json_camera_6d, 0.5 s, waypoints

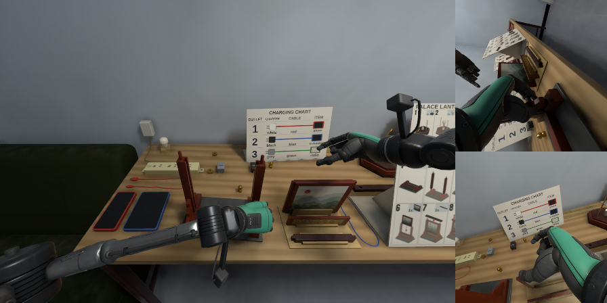R 268 8 463, -68 38 62, 43 -47 77, 46, tips 15 5 125, 15 88 125, 7 44 74, -10 40 66, -21 39 60. L 85 204 497, 7 22 97, -100 -2 8, 7, tips 15 -35 124, 24 -56 126, 6 -57 125, -10 -43 56, -22 -42 51. Base. Head 0 30. Camera 1334, 0 -81 -59
{"right": {"position": [0.268, 0.008, 0.463], "rotation": [-0.588, -0.794, -0.159, 0.434, -0.474, 0.766], "gripper": 0.046, "thumb": [0.015, 0.005, 0.125], "index": [0.015, 0.088, 0.125], "middle": [0.007, 0.044, 0.074], "ring": [-0.010, 0.040, 0.066], "little": [-0.021, 0.039, 0.060]}, "left": {"position": [0.085, 0.204, 0.497], "rotation": [-0.033, 0.976, -0.214, -0.997, -0.017, 0.075], "gripper": 0.007, "thumb": [0.015, -0.035, 0.124], "index": [0.024, -0.056, 0.126], "middle": [0.006, -0.057, 0.125], "ring": [-0.010, -0.043, 0.056], "little": [-0.022, -0.042, 0.051]}, "base": [0.000, 0.000, 0.000], "head": [-0.001, 0.524]}

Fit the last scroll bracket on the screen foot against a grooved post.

{"right": {"position": [0.268, 0.008, 0.463], "rotation": [-0.588, -0.794, -0.159, 0.434, -0.475, 0.766], "gripper": 0.046, "thumb": [0.015, 0.005, 0.125], "index": [0.015, 0.088, 0.125], "middle": [0.007, 0.044, 0.074], "ring": [-0.010, 0.040, 0.065], "little": [-0.021, 0.039, 0.059]}, "left": {"position": [0.085, 0.212, 0.503], "rotation": [-0.032, 0.977, -0.213, -0.997, -0.017, 0.076], "gripper": 0.000, "thumb": [0.018, -0.052, 0.118], "index": [0.022, -0.047, 0.122], "middle": [0.005, -0.049, 0.122], "ring": [-0.011, -0.043, 0.055], "little": [-0.021, -0.042, 0.051]}, "base": [0.000, 0.000, 0.000], "head": [-0.001, 0.524]}
